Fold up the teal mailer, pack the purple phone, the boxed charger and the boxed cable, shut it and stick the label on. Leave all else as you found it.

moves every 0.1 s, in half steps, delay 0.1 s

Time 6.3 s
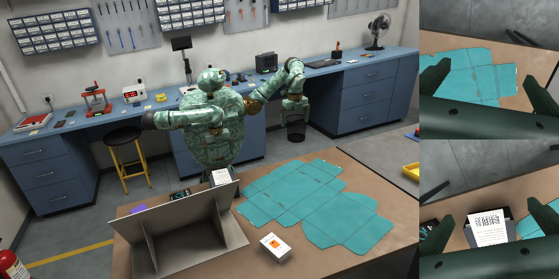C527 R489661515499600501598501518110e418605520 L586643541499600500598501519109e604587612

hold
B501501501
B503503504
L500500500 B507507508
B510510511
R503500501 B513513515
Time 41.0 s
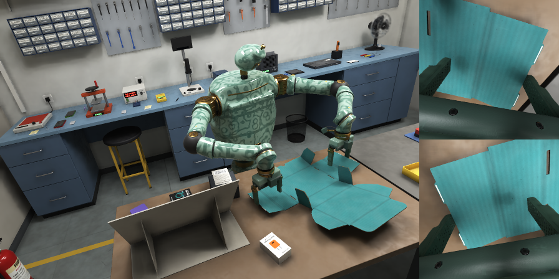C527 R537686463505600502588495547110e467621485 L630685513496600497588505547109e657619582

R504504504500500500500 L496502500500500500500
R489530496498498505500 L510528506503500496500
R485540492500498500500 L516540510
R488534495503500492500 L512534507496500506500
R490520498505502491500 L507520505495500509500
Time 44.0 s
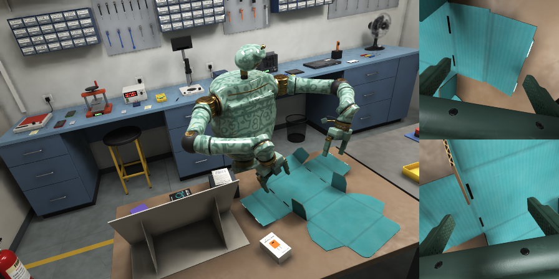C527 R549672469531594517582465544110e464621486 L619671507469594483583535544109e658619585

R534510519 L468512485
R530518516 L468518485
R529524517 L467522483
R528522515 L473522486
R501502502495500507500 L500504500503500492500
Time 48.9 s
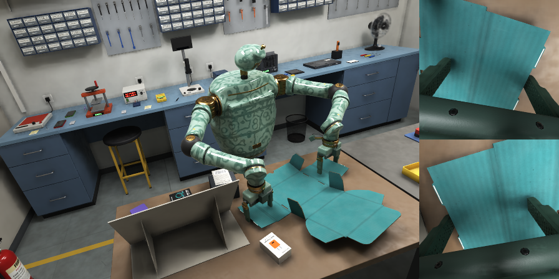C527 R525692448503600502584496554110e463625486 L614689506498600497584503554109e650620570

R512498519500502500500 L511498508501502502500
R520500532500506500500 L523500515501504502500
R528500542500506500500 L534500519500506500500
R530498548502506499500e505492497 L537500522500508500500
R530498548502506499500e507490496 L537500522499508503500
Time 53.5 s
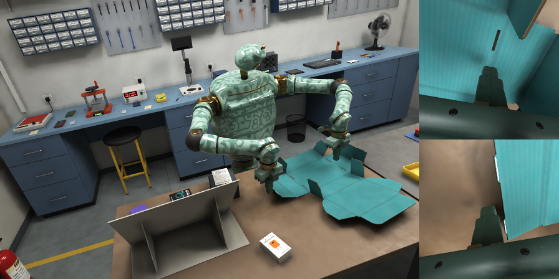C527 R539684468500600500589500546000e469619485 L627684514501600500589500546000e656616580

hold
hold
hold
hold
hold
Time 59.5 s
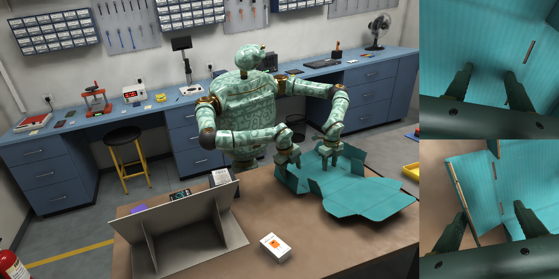C527 R566676485519598509589479541065e483618484 L618691509499600499591501542048e651622573

R462532481488500526500
R485524492492500515460
R496514497496500506460
R499506498499500503474
hold
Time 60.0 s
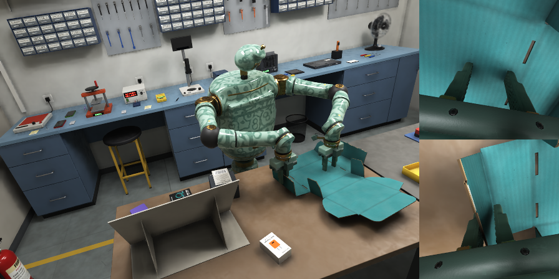C527 R557683481501600500591500542016e486616484 L618691509499600499591501542048e651622573

hold
hold
L500500500
L500482500501500497504
L506464504
L519448511500502500509
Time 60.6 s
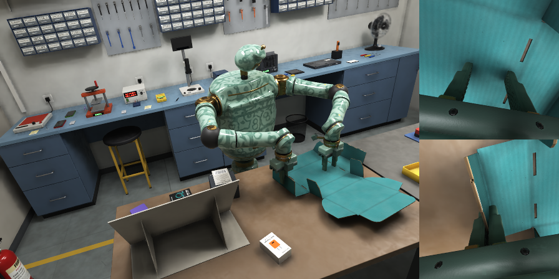C527 R557683481500600500591500542002e486616484 L618690509500600499591500542053e651621573

L538436519
R501500502 L556426528500500500507
L571432534
L580446541
L588470541
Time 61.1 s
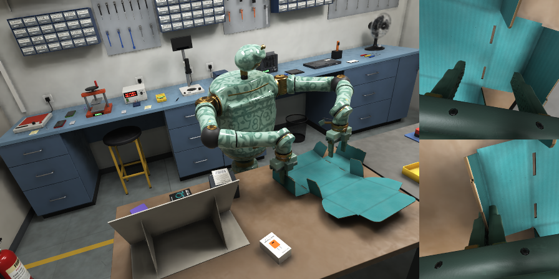C527 R557683481500600500591500542002e486616484 L630673515500600499591500542069e657611583

L585496541503500501497
L557528530
L528550515
L509554505
L500544500499500498483
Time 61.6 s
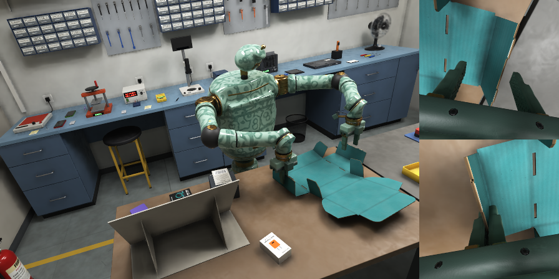C527 R557683481500600500591500542002e486616484 L647675523500600500591501541066e662614594

L495532498
L492522497
L495510498
hold
L498500501
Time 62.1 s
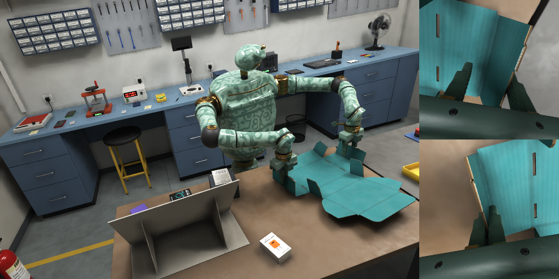C527 R557683481500600500591500542002e486616484 L647683523500600499591500541049e662617593

L498500501500500500460
L498500501500500500460
L500498500500500500460
L500498500500500500482
hold
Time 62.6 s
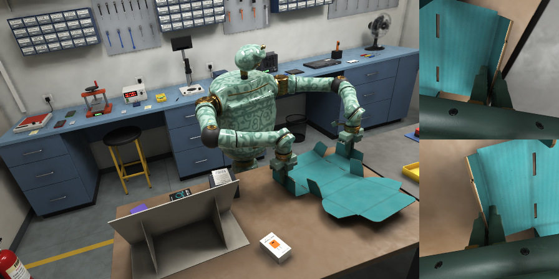C527 R557683481500600500591500542002e486616484 L647683522500600499591500542002e662618593

hold
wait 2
R493488495495500509500 L486486494505498491500
R488476490493498517500 L473474486509498482500
R488472488490498521500 L468470485509498478500
R489476492490498521500 L465472484508498480500
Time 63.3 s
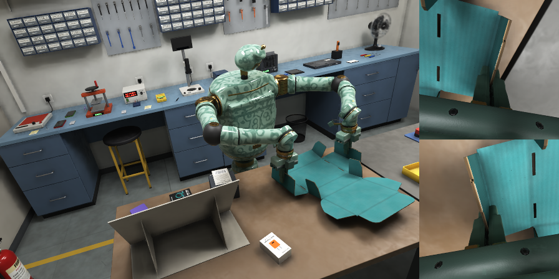C527 R556680479492600496590509542002e488613484 L643680521509600504590490542002e660615589

R494476496492498520500 L464472482509498482500
R496476496493498517500 L462472481508500485500
R497478495495498512500 L460474482504500489500
R498478496496498506500 L459474480502498495500
R497480499499498503500 L459476480501498497500
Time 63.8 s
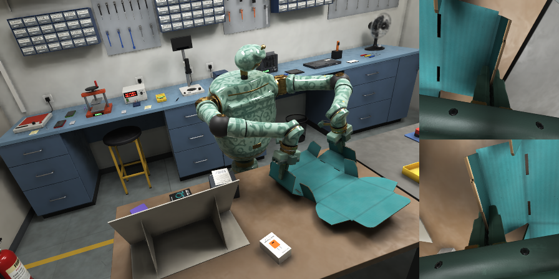C527 R554674477476596488587526542002e496606486 L633673516524596511587474542002e653607575

R499482498499498503500 L456478479501498497500
R499484498499498503500 L454482478501498497500
R501486497499498503500 L453482477501500497500
R502488499499498503500 L453482477501500497500
R499490498 L455484477
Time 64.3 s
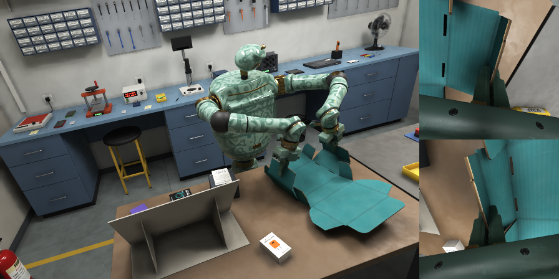C527 R553669475472595486585532542002e498601487 L622668510529595514585467542002e642601563

R484498490504498494500 L471496487496498506500
R467508483508498485500 L494510496490498516500
R456524479515500472500 L519524511484498530500
R455536477521500461510 L537532520479500539510
R465540484522500463508 L538534519481500538508
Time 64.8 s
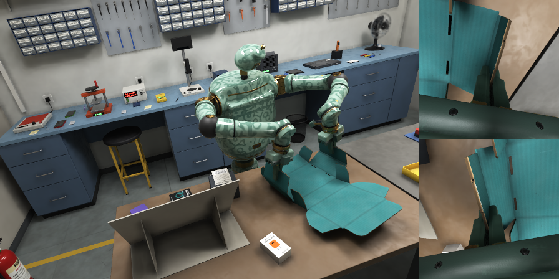C527 R546671471486599492588516545003e486605485 L621670510514599506588484544002e646604567

R473532486518500469533 L532528515485498532540
R481512494512500479500 L519514511490498521540
R489500496507502488500 L508502507495498512526
R495496498502502495500 L502496504
hold
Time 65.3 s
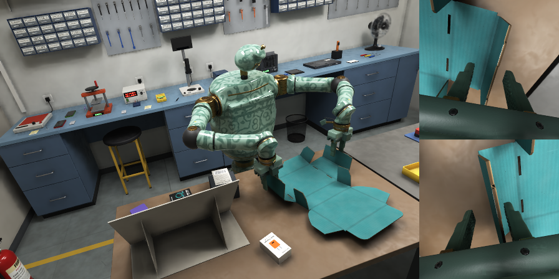C527 R540676468508600504589491545045e467615485 L627674513492600496589509545045e657614582

hold
hold
hold
L500500500
hold
hold
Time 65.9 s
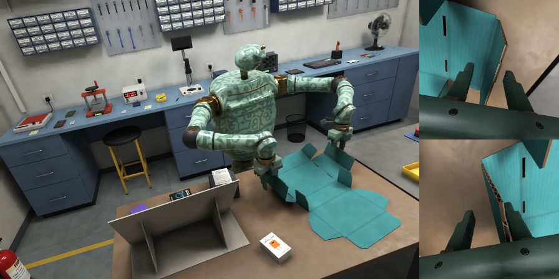C527 R540676468508600504589491545045e466615485 L627674512492600496589509545045e657614583

hold
hold
hold
R499500503
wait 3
R502478499497500504508
R505452497497498508521
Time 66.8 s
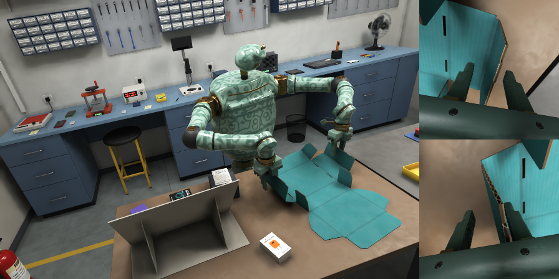C527 R540676469507600504589492545045e466615485 L627674512492600496589509545045e657614582

R513418500495494509500 L499502503
R521400503495486509508 L498504501499500498503
R534410510496466504500
R547434519498446496507 L500502500501500497500
R558464527500430491500 L500502500
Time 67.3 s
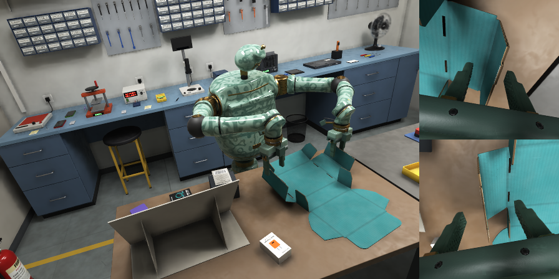C527 R547655469502600500579499561081e474603485 L627675512493600496589508545048e657614582

R567486532498420487507 L497502499
R571494534498414487500 L498502501
R569500535498414487500 L498502501502500499503
R562520530497414490500 L500502500
R552544523495416494500e551562504 L500502500501500497500
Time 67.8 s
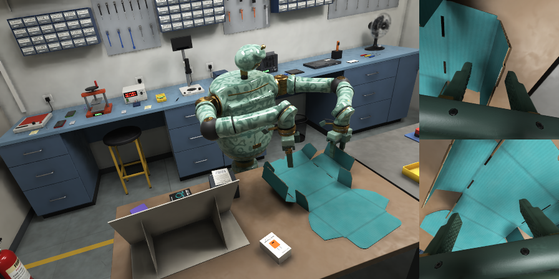C527 R565652478511599505513494599088e487607484 L626676512494600497589506545051e657614581

R542570517492422497500 L500504500
R533588513490430498503
R520602508493454499500 L498502501
R509610505496480500500 L498502501501500497503
R501604502 L497502499
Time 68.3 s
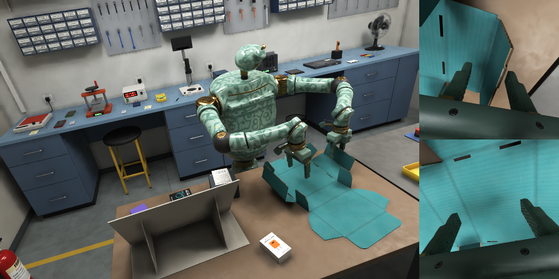C527 R574674482509599506456499590091e497626487 L626677512496600497589505545051e657615581

R499584498 L497502499
R498556501
R498530501 L498502501
R498518501 L498506501501500497500
R500514500 L498510501503500496496
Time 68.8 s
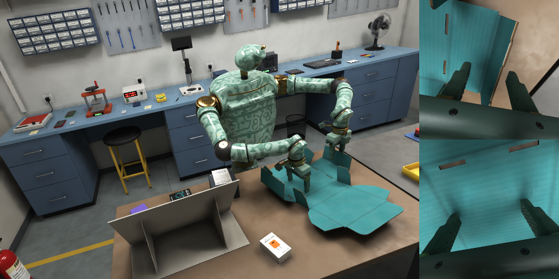C527 R574691482509599505455500589091e497638490 L626678512497600498589504545054e656615580

R500512500 L498510501502500495500
R500512500 L498510501502500495500
hold
hold
R498512501 L501500497
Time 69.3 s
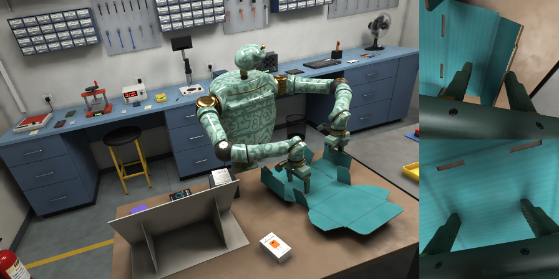C527 R574692482509599505455500589091e498639490 L626680512500600499589500545050e655616578

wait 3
L500500500
hold
hold
L501500497
hold
L500500500
hold
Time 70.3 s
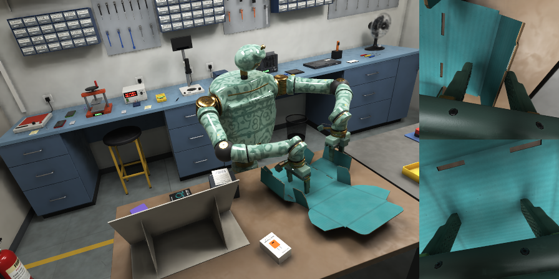C527 R574692482509599505455500589091e498639490 L626680512500600499589500545050e655616578

L500500500500500500475
hold
L499502498500500500464
hold
hold
hold
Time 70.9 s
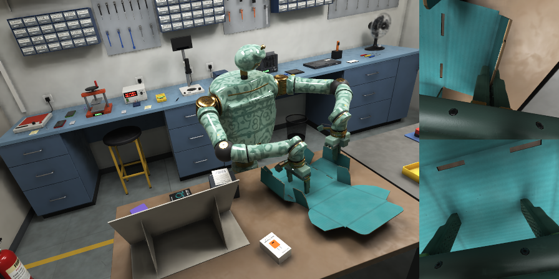C527 R574692482509599505455500589091e498639490 L626681512500600499589500545002e655616578

L499498498502500499500
L494488496506500490500
L488474493510500479500
L483468488514500473500
L480468487513500476500
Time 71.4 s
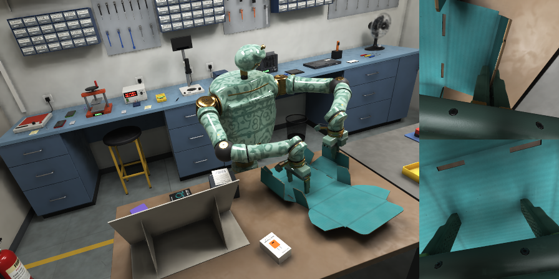C527 R574692482509599505455500589091e498639490 L624677511511599506589487545002e652612573

L480470487507500483500
L480470487502500490500
L479472486500500496500
L478474487500500496500
L477478485499500494500
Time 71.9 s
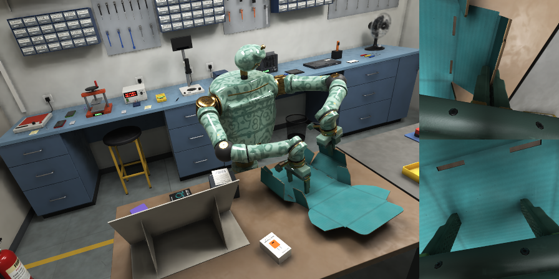C527 R574692482509599505455500589091e498639490 L619670508523597512586474543002e643604563

L478480487499500494500
L496492496496500500500
L514506506493500508500
L532520515487500520500
L538528519485498528510
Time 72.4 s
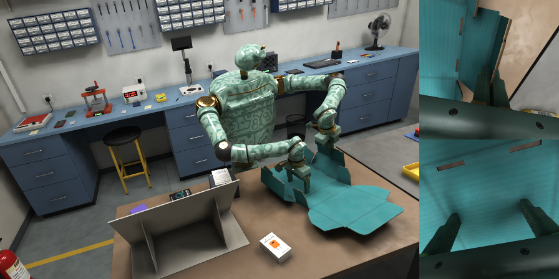C527 R574692482510599505455500589091e498639490 L617669508520597510587478544002e642603562

L535532516485498528508
L527528514487498524540
L515516508493500517535
L507500505496500511533
L503474501498500505500
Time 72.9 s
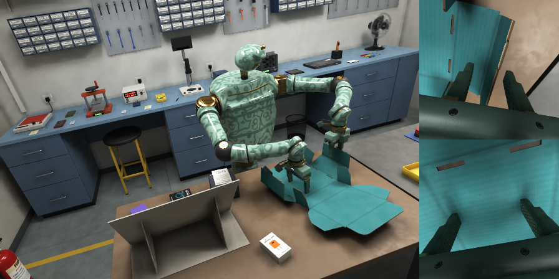C527 R574692482509599505455500589091e498639490 L625675511498600498589502545054e655613577

L498450501499502503520
L487430502500512500500
L471420505501528497513
L440442510500556496500
L411470513499580494514
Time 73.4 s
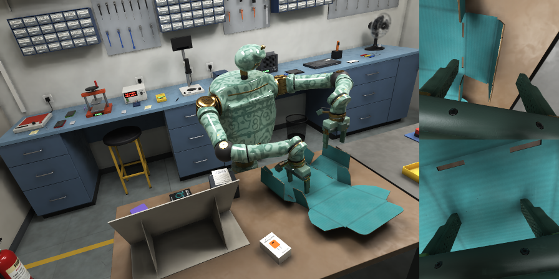C527 R574692482510599505455500589091e498639490 L620659512498600497595503531087e655606579

L396486516499592494500
L395492514499594494509
L397502513500594496500
L401516511502592495500e461530448
L411538509502590495500e459550449
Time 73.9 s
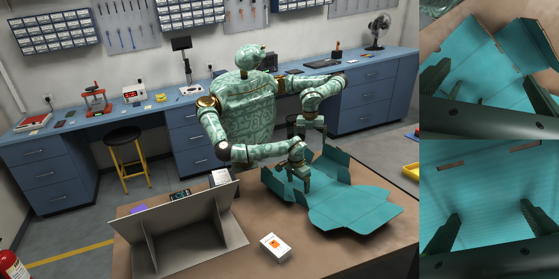C527 R574692482510599505455500589091e498639490 L593657517502600496585497447109e648605568

L422562505500582496500e461566457
L448588503498556496500e471582474
L472604503496530496500e483588493
L490590503e491574504
L498564501496502500500
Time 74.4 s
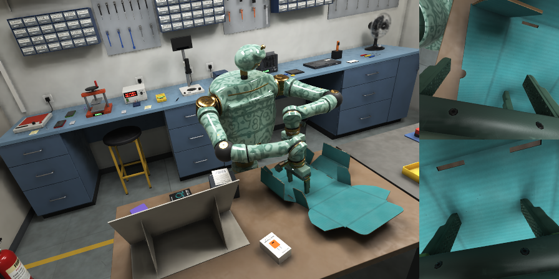C527 R574692482509599505455500589091e498639490 L578677518504600493545492411109e638623559

L502534499
hold
hold
L500500500
L500504500499500498500
R499512498 L502524499496500496500
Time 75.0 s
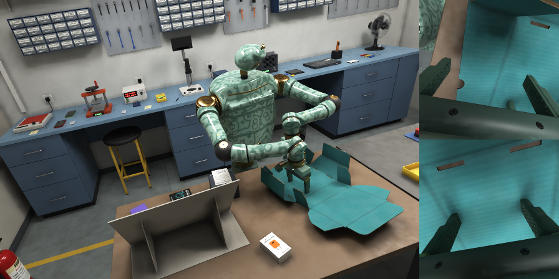C527 R574692482510599505455500589091e498639490 L578683518504600491545491411109e638631560

L503540496490500494500
R499510498 L509528487486500494500
L513502476483500493500
L515470472479500490500
L514450471479500488480
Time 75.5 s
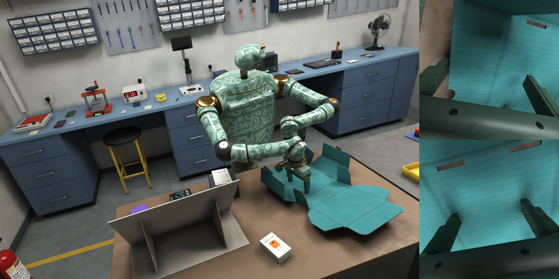C527 R574692482509599505455500589091e498639490 L579688515509598480544478413109e638634561

L514448473481500489500
L511464477488498495460
L507486483506498504464
L505502491521500512460
L501510497528500515469
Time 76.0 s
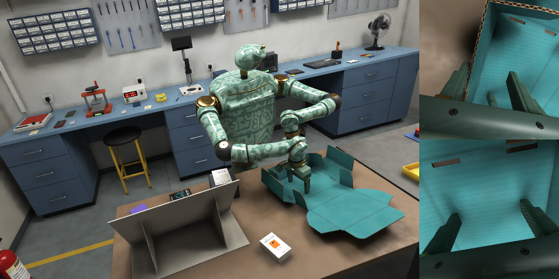C527 R574692481509599505455500589090e498639490 L582679510512596475543472414042e638628560

L499512503530498516482
L496508506528498515500
L495506509523500511500
L497504508514500506500
hold
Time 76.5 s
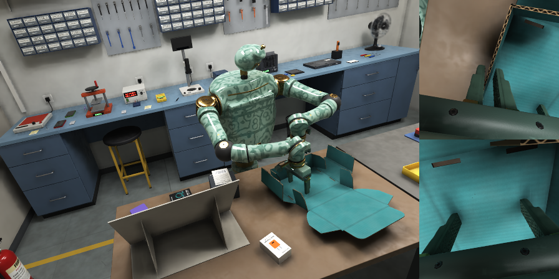C527 R574692481509599505455500589090e498639490 L581682512501600499545499411014e637628558

hold
L502500499500500500486
hold
hold
L498502505
